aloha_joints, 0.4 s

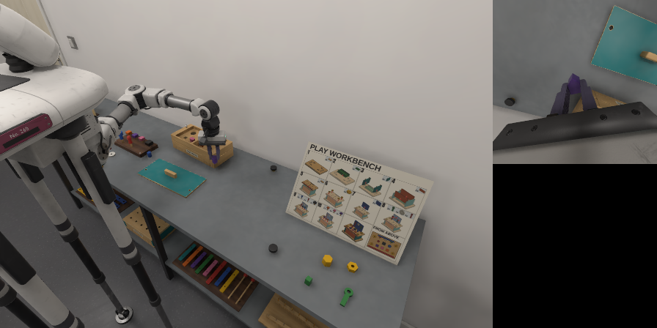R joints -15 96 87 114 83 90 62, 567 -304 957, 0 0 -100, -31 95 0, 21. Torso joints 656. Base. Camera -287 -790 1651, 74 29 -61, 35 -94 -3
[-0.258, 1.680, 1.525, 1.997, 1.450, 1.567, 1.079, 0.19, 0.656, 0.000, 0.000, 0.000]

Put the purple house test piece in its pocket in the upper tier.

[-0.340, 1.705, 1.547, 1.963, 1.439, 1.546, 0.497, 0.12, 0.656, 0.000, 0.000, 0.000]
